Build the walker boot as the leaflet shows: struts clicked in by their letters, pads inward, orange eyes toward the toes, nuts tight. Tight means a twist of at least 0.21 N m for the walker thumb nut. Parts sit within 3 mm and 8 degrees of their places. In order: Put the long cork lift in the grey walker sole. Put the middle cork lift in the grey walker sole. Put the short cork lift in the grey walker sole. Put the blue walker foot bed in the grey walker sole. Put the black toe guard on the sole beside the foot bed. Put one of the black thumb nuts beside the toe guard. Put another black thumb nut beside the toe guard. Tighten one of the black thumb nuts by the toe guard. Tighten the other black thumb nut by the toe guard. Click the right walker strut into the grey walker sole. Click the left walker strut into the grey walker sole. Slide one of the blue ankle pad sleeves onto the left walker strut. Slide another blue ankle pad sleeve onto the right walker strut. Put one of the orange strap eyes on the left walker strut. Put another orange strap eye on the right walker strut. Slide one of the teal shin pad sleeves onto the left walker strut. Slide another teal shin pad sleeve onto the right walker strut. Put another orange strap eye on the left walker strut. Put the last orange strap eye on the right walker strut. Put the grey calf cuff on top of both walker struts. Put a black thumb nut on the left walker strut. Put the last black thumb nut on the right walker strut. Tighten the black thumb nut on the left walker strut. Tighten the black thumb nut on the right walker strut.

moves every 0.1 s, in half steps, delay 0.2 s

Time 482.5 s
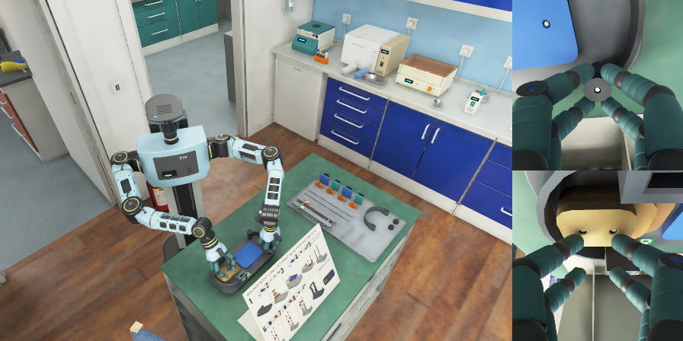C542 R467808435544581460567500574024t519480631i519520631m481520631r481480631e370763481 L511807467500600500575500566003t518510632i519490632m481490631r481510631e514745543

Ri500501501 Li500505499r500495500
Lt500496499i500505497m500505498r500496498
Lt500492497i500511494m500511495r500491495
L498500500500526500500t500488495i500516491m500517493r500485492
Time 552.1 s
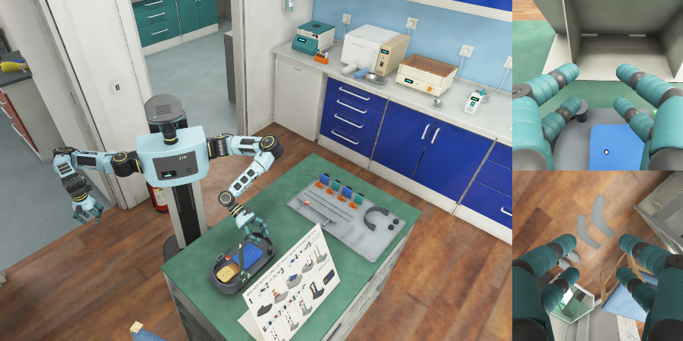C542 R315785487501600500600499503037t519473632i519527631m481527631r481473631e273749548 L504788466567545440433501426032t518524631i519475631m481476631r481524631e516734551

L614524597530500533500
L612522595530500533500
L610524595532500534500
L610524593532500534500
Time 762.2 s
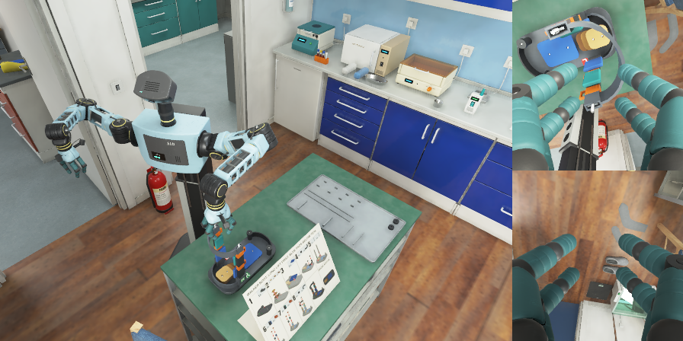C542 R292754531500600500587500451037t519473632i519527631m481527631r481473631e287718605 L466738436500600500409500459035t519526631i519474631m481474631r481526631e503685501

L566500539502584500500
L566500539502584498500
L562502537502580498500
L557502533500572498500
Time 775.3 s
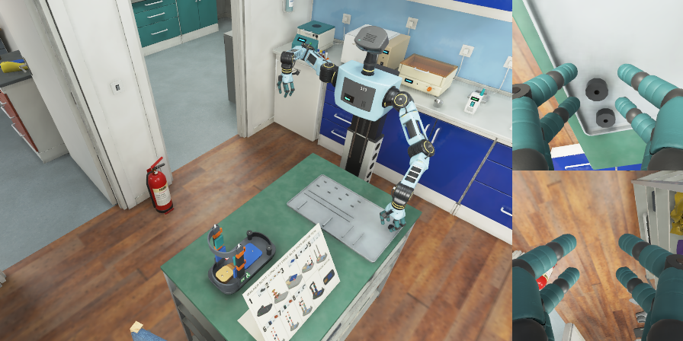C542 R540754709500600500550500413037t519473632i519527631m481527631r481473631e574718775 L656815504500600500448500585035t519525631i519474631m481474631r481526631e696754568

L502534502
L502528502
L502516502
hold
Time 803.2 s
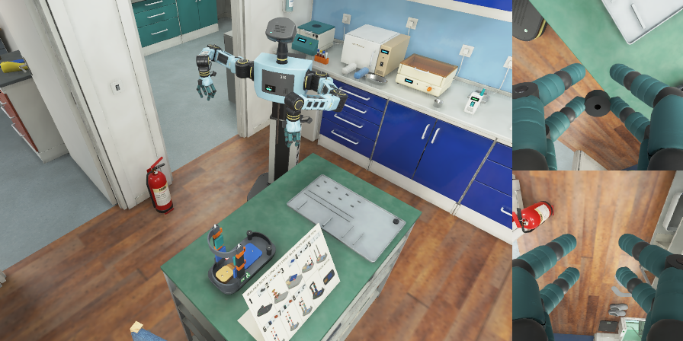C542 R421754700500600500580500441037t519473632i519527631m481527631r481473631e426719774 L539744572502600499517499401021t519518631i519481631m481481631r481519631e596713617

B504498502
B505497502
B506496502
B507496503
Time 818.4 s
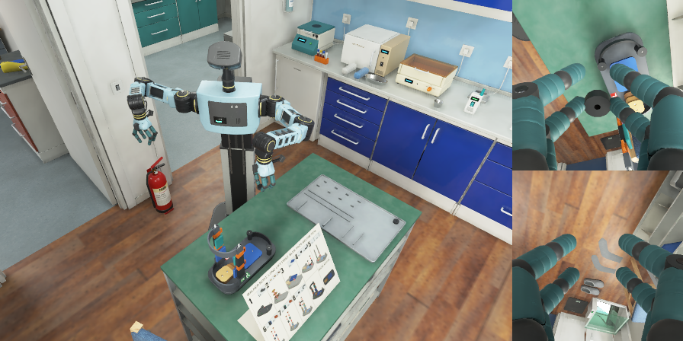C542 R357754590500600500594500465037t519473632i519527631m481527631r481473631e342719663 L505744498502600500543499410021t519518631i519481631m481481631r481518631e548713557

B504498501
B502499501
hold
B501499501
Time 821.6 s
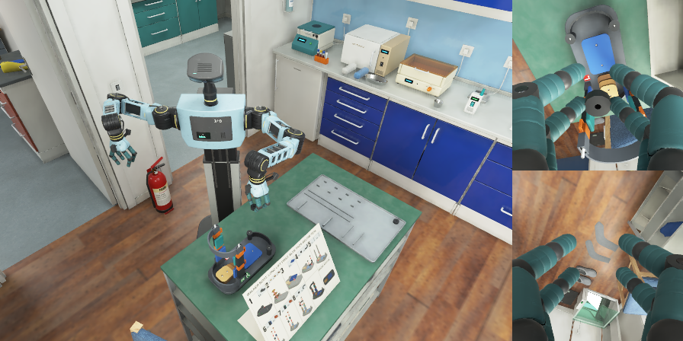C542 R342754548500600500596500474037t519473632i519527631m481527631r481473631e320719619 L498744470501600500551499414021t519518631i519481631m481482631r481519632e535713533

Lm500523490r500476489 B512493505
B511494505
B510494504
B509495503
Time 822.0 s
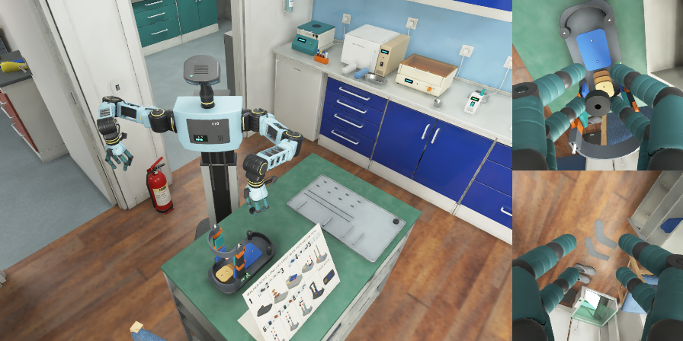C542 R340754540500600500597500475037t519473632i519527631m481527631r481473631e316719610 L498744465501600500553499415021t519518631i519481631m481482631r481519632e533713528

B508495503
Lr500476489 B508496503
B507496503
B505497502
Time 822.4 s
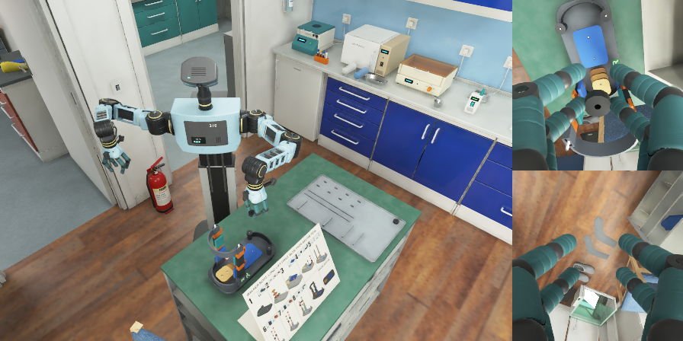C542 R338754536500600500597500476037t519473632i519527631m481527631r481473631e314719606 L497744463502600500554499416021t519518631i519481631m481482631r481519632e532713526

Lr500476488 B503498502
hold
B501500501
hold
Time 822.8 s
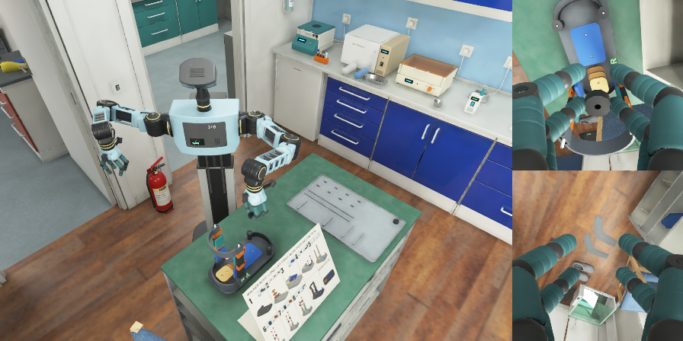C542 R337754533500600500597500477037t519473632i519527631m481527631r481473631e313719603 L496744461502600500554499416021t519518631i519481631m481482631r481519631e531713525

hold
hold
Lm500523490
Lr500476489
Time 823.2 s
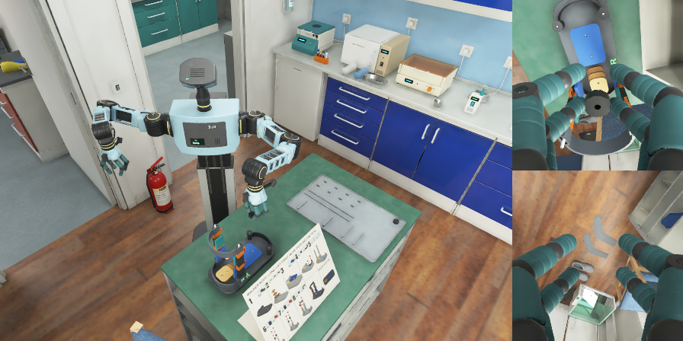C542 R338754533500600500597500477037t519473632i519527631m481527631r481473631e313719603 L497743461501600500554499416021t519518631i519481631m481482631r481519631e531713525

hold
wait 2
L500490502
L494478502e490482498
L470470499e474466493
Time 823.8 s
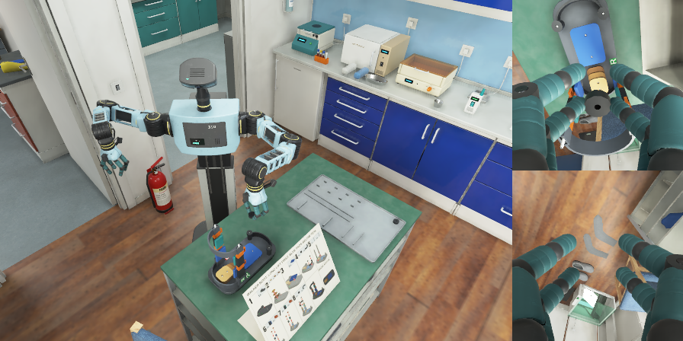C542 R338754533500600500597500477037t519473632i519527631m481527631r481473631e313719603 L497744461501600500554499416021t519518631i519481631m481482631r481519631e531713525

L442468495e458450490
L412480492e439450481
L390492489e423462474
L376502486500502500500
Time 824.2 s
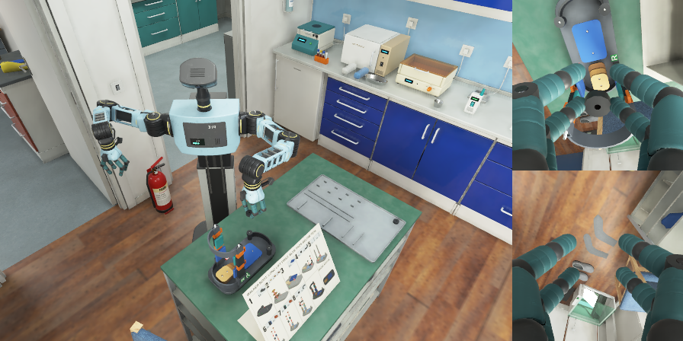C542 R338754533500600500597500477037t519473632i519527631m481527631r481473631e313719603 L491739460501600500554499416021t519518631i519481631m481482631r481519631e526706523

L376510486
L388520489
L408532492
L440538495
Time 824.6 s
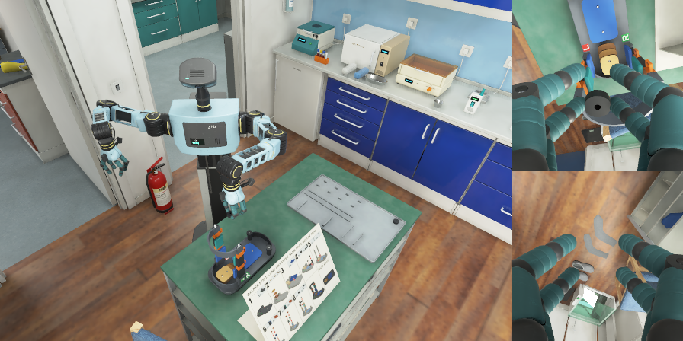C542 R338754532500600500597500477037t519473632i519527631m481527631r481473631e313718603 L472740457502600501554500416021t519518631i519481631m481482631r481519631e510704518

L470534499498500502500
L490524502r500475490
hold
hold
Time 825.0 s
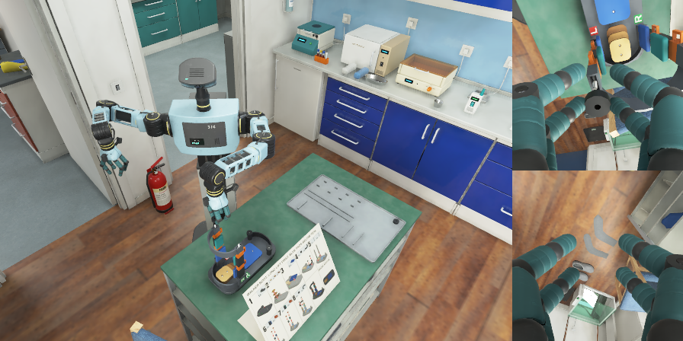C542 R337754532500600500597500477037t519473632i519527631m481527631r481473631e313718603 L461745456502600501554500416021t519518631i519481631m481482631r481519631e505706516

hold
hold
L502504504r500475489
L502510506
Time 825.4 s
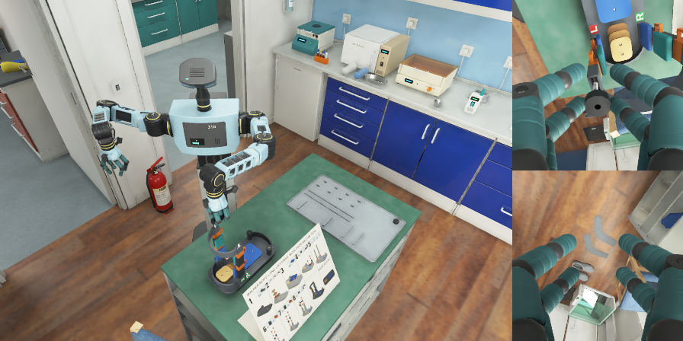C542 R338754533500600500597500477037t519473632i519527631m481527631r481473631e313718603 L461746456501600500554499416021t519518631i519481631m481482631r481519631e505707516

L502516506m500522491
L502518504
L502520504
L502518502
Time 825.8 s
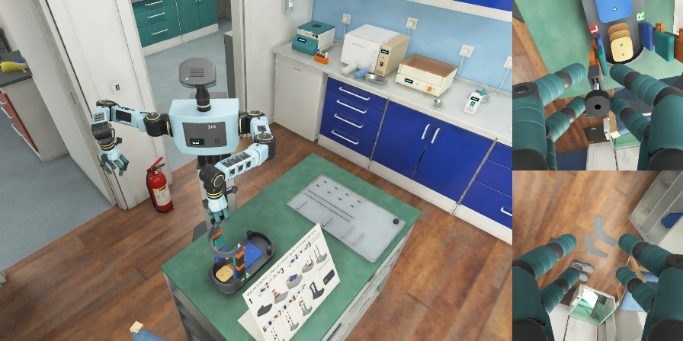C542 R338754533500600500597500477037t519473632i519527631m481527631r481473631e313718603 L461748456501600500554499416021t519518631i519481631m481482631r481519631e506707516

L502514504
hold
hold
hold
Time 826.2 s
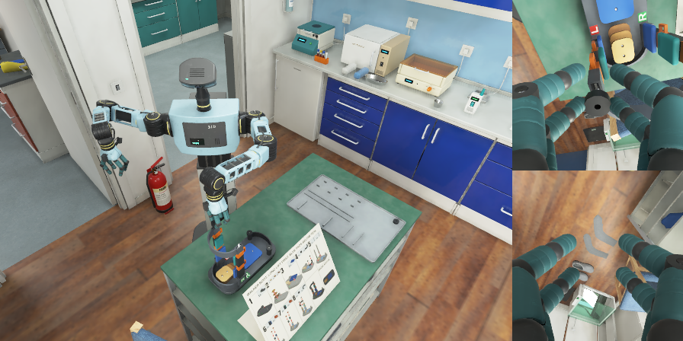C542 R338754532500600500597500477037t519473632i519527631m481527631r481473631e313718603 L461751456501600500554499416021t519518631i519481631m481481631r481519631e507709516

L502498502
hold
hold
Lr500475488
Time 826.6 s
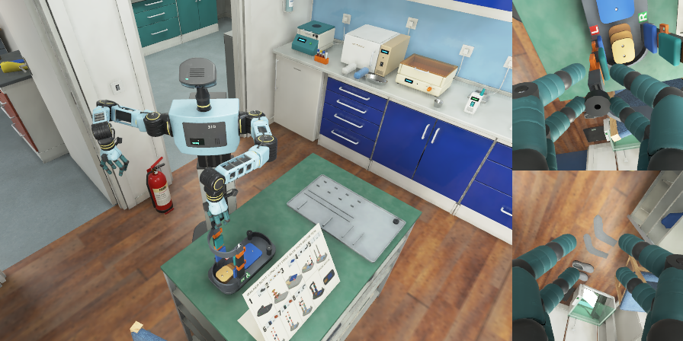C542 R338754533500600500597500477037t519473632i519527631m481527631r481473631e313718603 L461751456501600500554499416021t519518631i519481631m481481631r481519631e507709516

hold
hold
L504498502
Lm500523490
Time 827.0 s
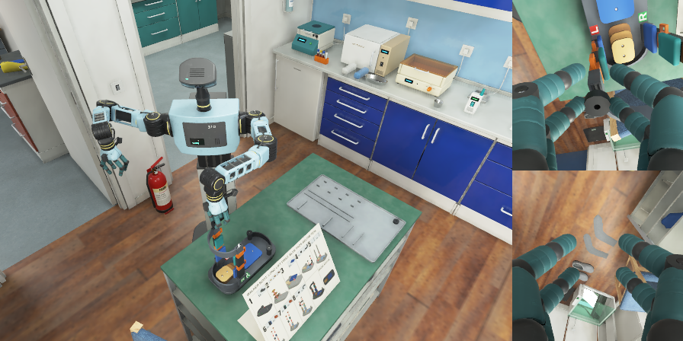C542 R338754532500600500597500477037t519473632i519527631m481527631r481473631e313718603 L461751456501600500554499416021t519518631i519481631m481481631r481518631e507709516

Lr500476489
L504500504
hold
hold
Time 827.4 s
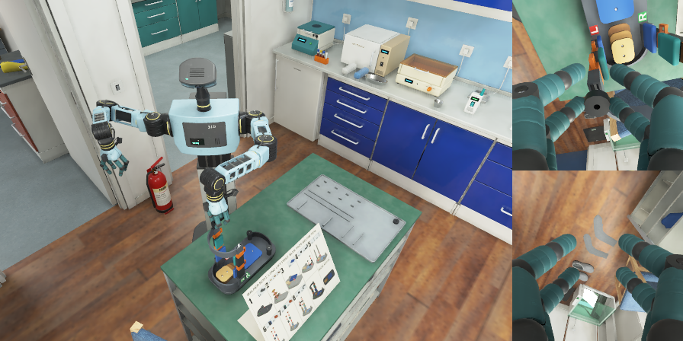C542 R338754533500600500597500477037t519473632i519527631m481527631r481473631e313718603 L461751456501600500554499416021t519518631i519481631m481481631r481518631e507709516

hold
Lm500524490
L502502502
L502506502
L502508502t500509500i500492500m500515492r500485492
Lm500513492r500487492
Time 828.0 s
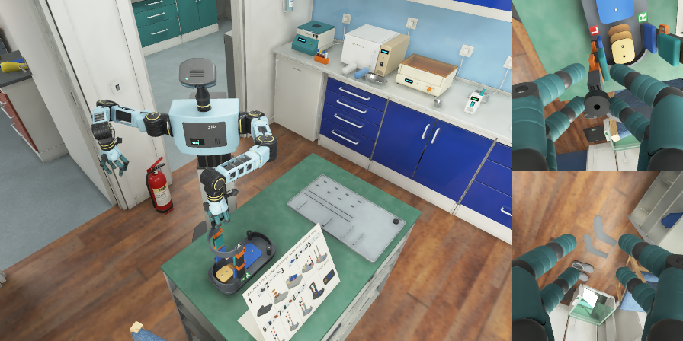C542 R338754533500600500597500477037t519473632i519527631m481527631r481473631e313718603 L461752456501600500554499416021t519518631i519481631m481481631r481518631e507709516

Lm500512493r500488493
Li500496500m500511494r500490494
Lm500510495r500491495
Lm500508496r500493497
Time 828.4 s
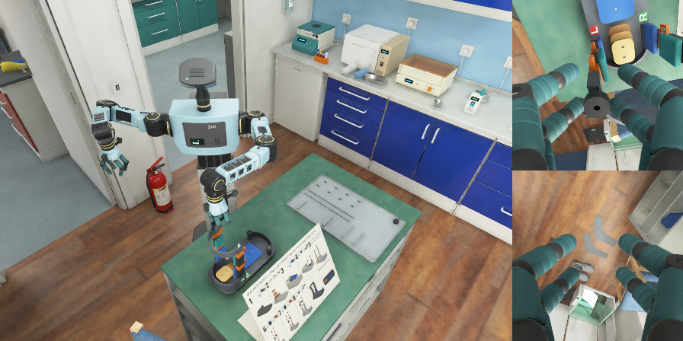C542 R338754532500600500597500477037t519473632i519527631m481527631r481473631e313718603 L461753456501600500554499416036t519526631i519475631m481480629r481519629e507709516

Lm500507497r500494498
Lm500505499r500495499
Lm500504499r500497499
Lm500503500r500498500
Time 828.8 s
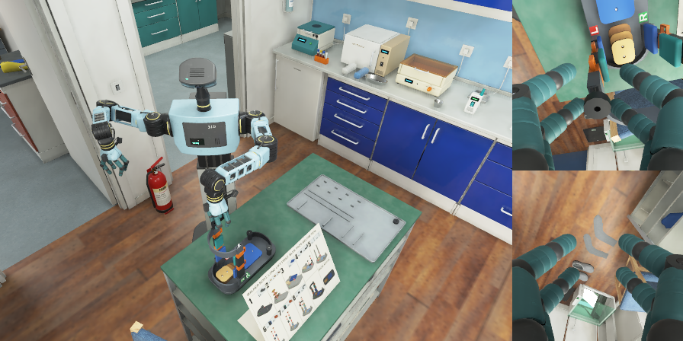C542 R338754533500600500597500477037t519473632i519527631m481527631r481473631e313718603 L461753456501600500554499416038t519527631i519473631m481480628r481519628e507709516

Lm500502501r500499501
Lm500500501r500500501
Lm500499501r500501501
Lm500498501r500502501
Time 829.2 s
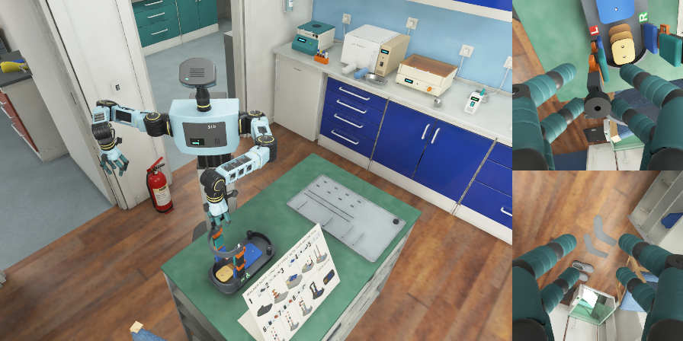C542 R338754533500600500597500477037t519473632i519527631m481527631r481473631e313718603 L461753456501600500554499416038t519527631i519473631m481480630r481521630e507709516

Lm500497501r500503501
Lm500496501r500505501
Lm500495501
Lr500504501
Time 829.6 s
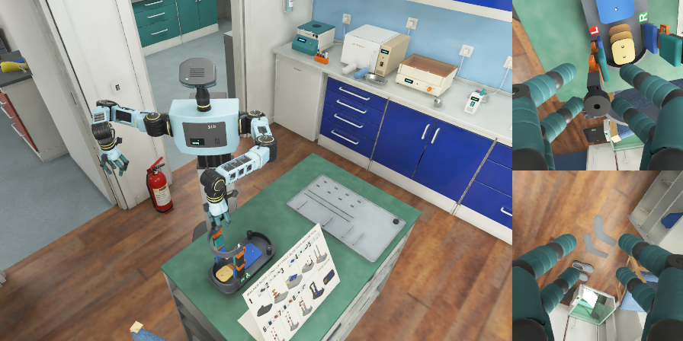C542 R338754533500600500597500477037t519473632i519527631m481527631r481473631e313718603 L461753456501600500554499416038t519527631i519473631m481478630r481523630e507709516

hold
hold
L504490504
L504478504
L504454502
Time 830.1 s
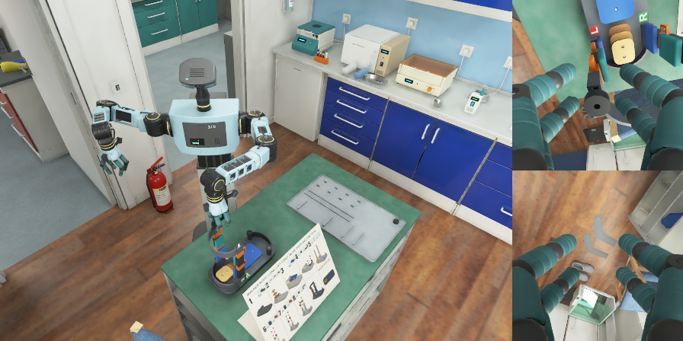C542 R338754533500600500597500477037t519473632i519527631m481527631r481473631e313718603 L461753456501600500554499416038t519527631i519473631m481473631r481527631e507709516

L502432502
L502414502
L502410504
L502424504
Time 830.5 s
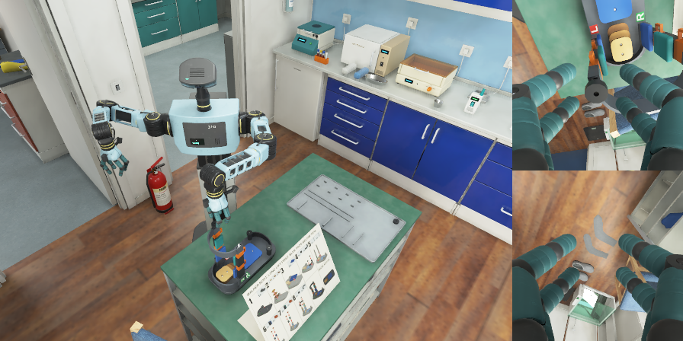C542 R338754532500600500597500477037t519473632i519527631m481527631r481473631e313718603 L461745456501600500554500416038t519527631i519473631m481473631r481527631e506707517

L502444504
L502468504
hold
hold
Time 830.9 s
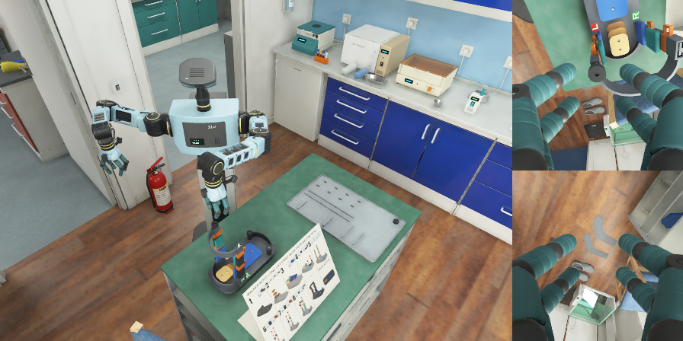C542 R338754533500600500597500477037t519473632i519527631m481527631r481473631e313718603 L461733456501600500554500416038t519527631i519473631m481473631r481527631e501700518

hold
hold
B498501499
B494503497
B489505494
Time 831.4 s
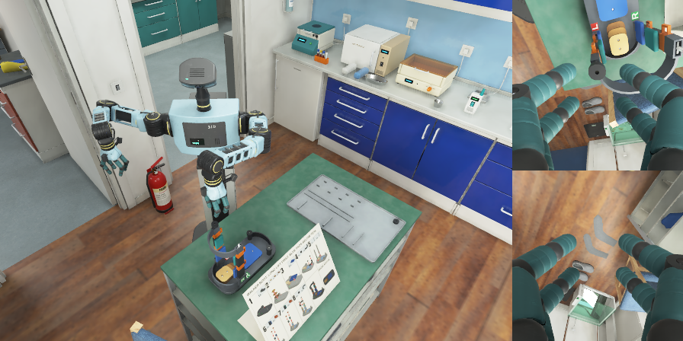C542 R338754533500600500597500477037t519473632i519527631m481527631r481473631e313718603 L461732457501600500554499416038t519527631i519473631m481473631r481527631e501700518

B483507491
B478510488
B473512485
B469515483
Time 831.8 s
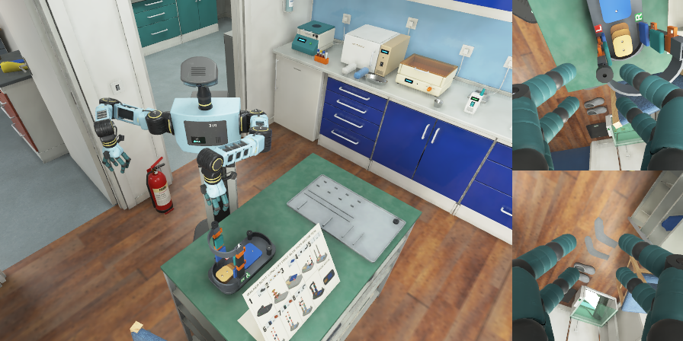C542 R339754541500600500597500475037t519473632i519527631m481527631r481473631e316718613 L460732462501600500552499414038t519527631i519473631m481473631r481527631e502700523

L504500502 B464517481
B460519478
B456520476
B452523474
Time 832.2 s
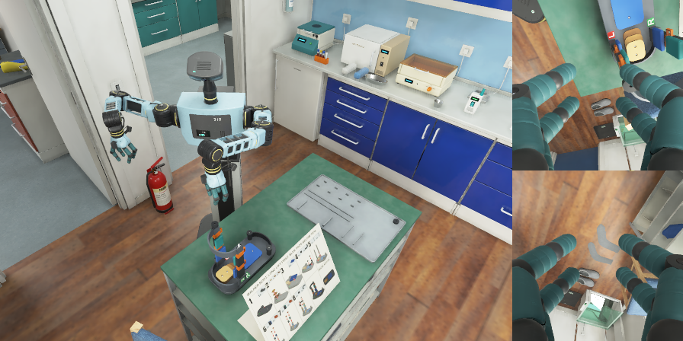C542 R342754558500600500596500470037t519473632i519527631m481527631r481473631e321718627 L459732473501600500548500412038t519527631i519473631m481473631r481527631e503700531

B448525472
B445526470
B442528468
B439529466
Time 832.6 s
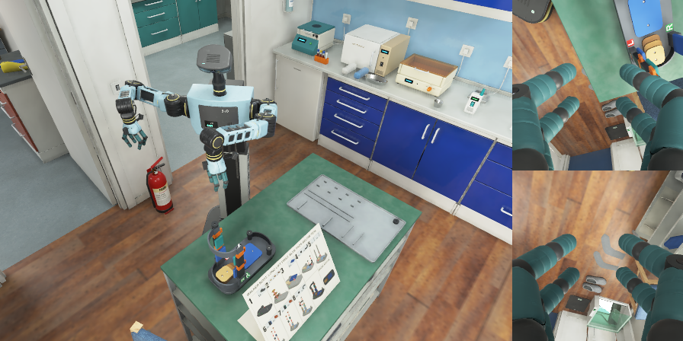C542 R348754585500600500593500463037t519473632i519527631m481527631r481473631e332718655 L459732492501600500541499409038t519527631i519473631m481473631r481527631e507700545

B436531465
B434532464
B432533463
B431533462
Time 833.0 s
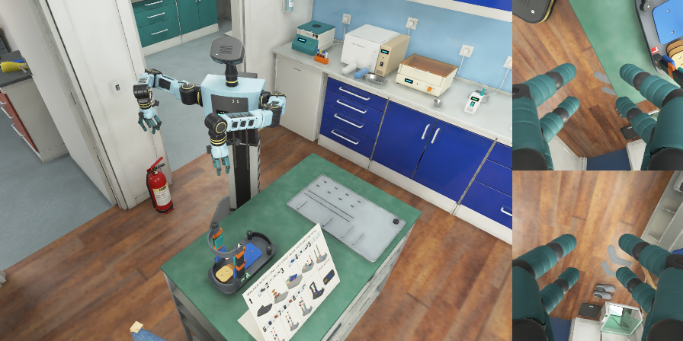C542 R359754619500600500589500454037t519473632i519527631m481527631r481473631e349718689 L460732516502600500532499405038t519527631i519473631m481473631r481527631e513700564

B430534462
B429535461
B429535461
B429535460
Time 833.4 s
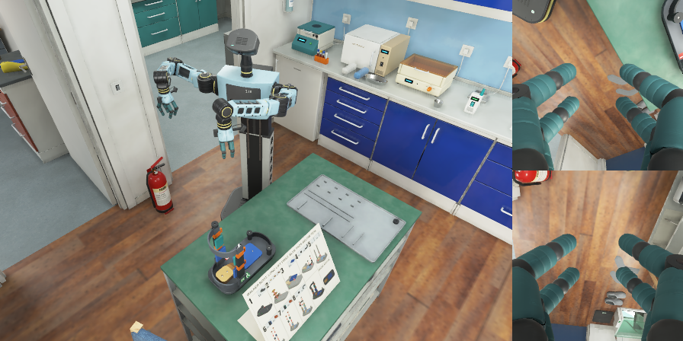C542 R375754656500600500584500445037t519473632i519527631m481527631r481473631e373718726 L465732542501600500521499402038t519527631i519473631m481473631r481527631e522700584

B429535461
B429534461
B430534462
B432533462
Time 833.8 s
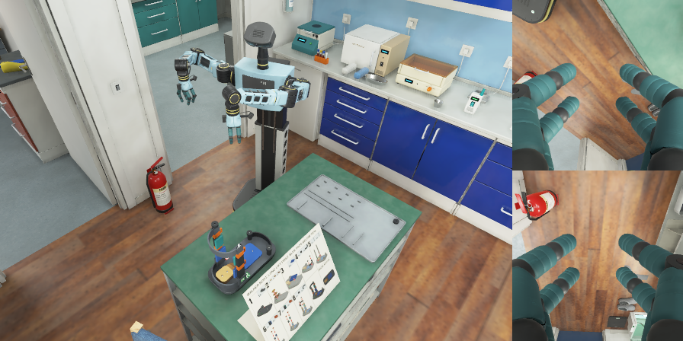C542 R399754696500600500576500435037t519473632i519527631m481527631r481473631e409718769 L474732572501600500509499400038t519527631i519473631m481473631r481527631e537700608

B434532464
B436531465
B438530466
L504500500 B441529467
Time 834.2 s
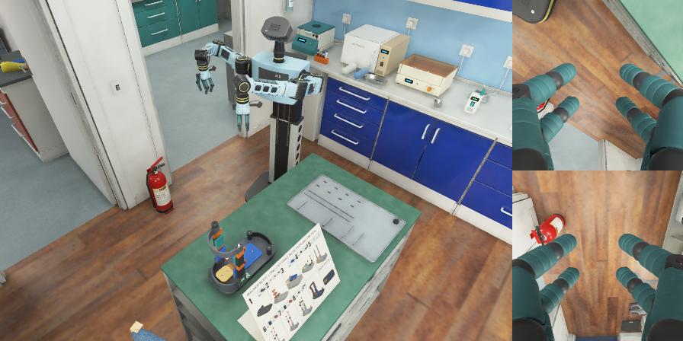C542 R419754723500600500570500428037t519473632i519527631m481527631r481473631e432718792 L483732593501600499500499400038t519527631i519473631m481473631r481527631e547700621

B443527469
B447525471
B450523473
B455521475
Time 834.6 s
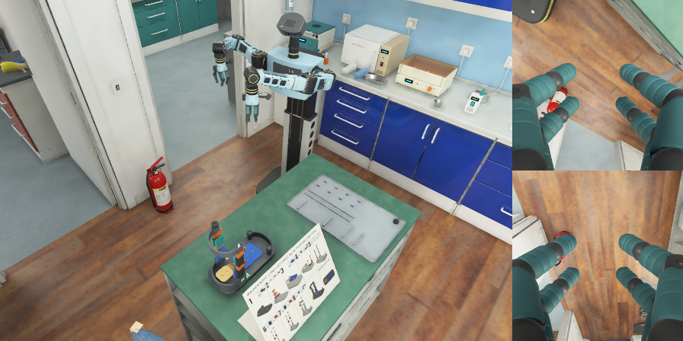C542 R442754748500600500563500422037t519473632i519527631m481527631r481473631e462718816 L493732613501600499491499400038t519527631i519473631m481473631r481527631e560700635

B458520477
B463518480
B467515482
B472513485
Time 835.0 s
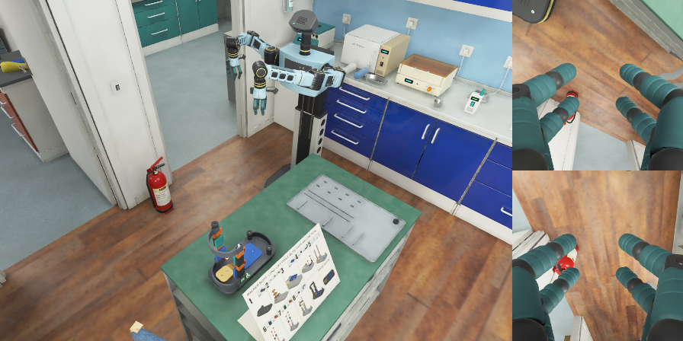C542 R461754766500600500557500418037t519473632i519527631m481527631r481473631e487718833 L502732627501600499484499401038t519527631i519473631m481473631r481527631e571700646

B477511487
B482508490
B487505493
B491504496
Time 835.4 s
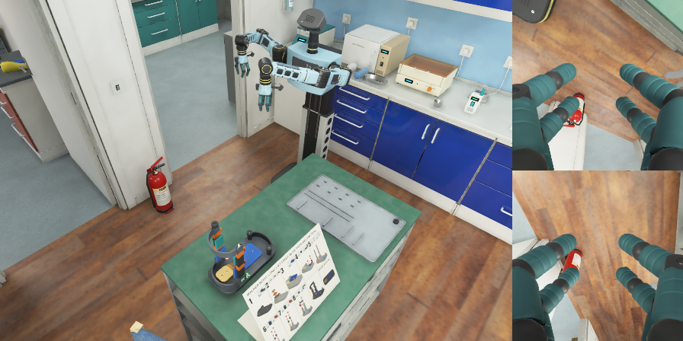C542 R473754776500600500554500416037t519473632i519527631m481527631r481473631e503718842 L508732635501600499479499402038t519527631i519473631m481473631r481527631e578700651

B495503498
B493510500
B486522500
B478535500
